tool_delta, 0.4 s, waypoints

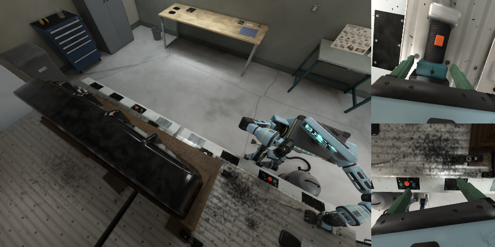R 634 1016 241, -15 95 -27, -95 -7 29, 110. L 1101 1322 -158, 25 95 -16, -52 -1 -86, 88. Base. Camera 1383, 0 87 50, 100 -1 0

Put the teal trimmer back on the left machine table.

R500500500 L525476414501499499500
